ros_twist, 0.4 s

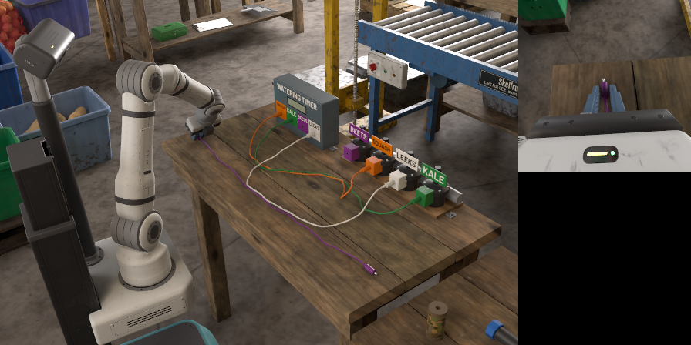R 391 401 857, -8 60 -79, 99 15 1, 19. Base. Camera -128 -1329 1834, 33 77 -54, 90 -43 -7

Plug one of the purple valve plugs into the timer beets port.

twist: {linear: {x: 0.000, y: 0.000, z: 0.000}, angular: {x: 0.00, y: 0.00, z: 0.00}}
gripper: {position: 0.000}
cmd_vel: {linear: {x: 0.000, y: 0.000}, angular: {z: 0.000}}
